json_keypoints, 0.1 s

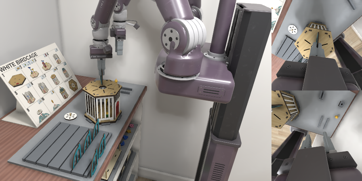R 396 -217 270, 1 0 -100, 50 -87 0, 39. L 419 -37 220, 0 0 -100, -86 -50 0, 4. Base. Camera 29 847 625, 22 -86 -46, -96 -27 4
{"right": {"points": [395.6, -216.7, 389.7, 381.8, -191.1, 269.6, 411.2, -242.4, 269.8]}, "left": {"points": [418.3, -37.4, 340.2, 408.7, -43.4, 220.1, 429.0, -31.5, 220.2]}, "base": [0.0, 0.0, 0.000]}

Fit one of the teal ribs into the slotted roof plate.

{"right": {"points": [395.4, -216.6, 389.7, 381.6, -191.2, 269.6, 411.0, -242.5, 269.9]}, "left": {"points": [418.1, -37.3, 336.4, 410.1, -42.3, 216.3, 427.4, -32.3, 216.4]}, "base": [0.1, 0.0, 0.000]}
